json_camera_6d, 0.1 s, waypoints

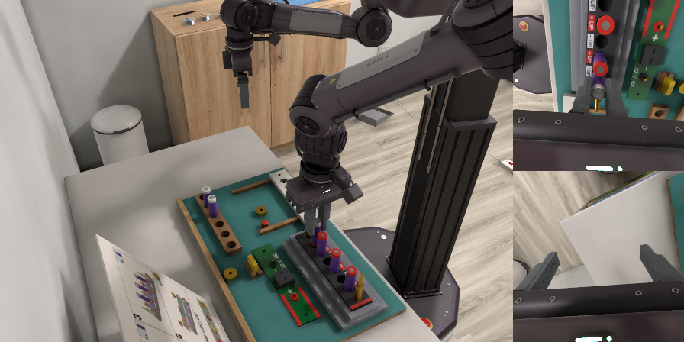R -36 -207 1177, 4 79 62, 11 61 -79, 110. L 117 107 866, 4 79 61, -90 29 -32, 17. Base. Camera 717, -3 -79 -61
{"right": {"position": [-0.036, -0.207, 1.177], "rotation": [0.993, -0.098, 0.067, 0.113, 0.608, -0.785], "gripper": 0.110}, "left": {"position": [0.117, 0.107, 0.866], "rotation": [0.432, 0.539, -0.723, -0.901, 0.291, -0.322], "gripper": 0.017}, "base": [0.000, 0.000, 0.000]}

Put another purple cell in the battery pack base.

{"right": {"position": [-0.037, -0.207, 1.177], "rotation": [0.993, -0.097, 0.068, 0.113, 0.607, -0.786], "gripper": 0.110}, "left": {"position": [0.116, 0.110, 0.869], "rotation": [0.434, 0.540, -0.721, -0.900, 0.292, -0.323], "gripper": 0.000}, "base": [0.000, 0.000, 0.000]}
